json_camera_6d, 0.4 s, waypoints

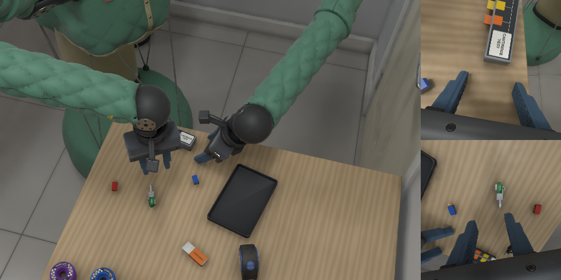R -121 57 1226, -1 57 82, -95 26 -19, 38. L -10 20 1378, -49 27 83, 46 -73 51, 63. Camera 1168, 1 -57 -82
{"right": {"position": [-0.121, 0.057, 1.226], "rotation": [0.318, 0.781, -0.537, -0.948, 0.256, -0.189], "gripper": 0.038}, "left": {"position": [-0.010, 0.020, 1.378], "rotation": [-0.739, -0.629, -0.239, 0.457, -0.730, 0.508], "gripper": 0.063}}

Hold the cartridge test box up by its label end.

{"right": {"position": [-0.122, 0.057, 1.226], "rotation": [0.318, 0.781, -0.537, -0.948, 0.256, -0.189], "gripper": 0.038}, "left": {"position": [-0.063, -0.002, 1.394], "rotation": [-0.742, -0.622, -0.251, 0.442, -0.735, 0.515], "gripper": 0.063}}
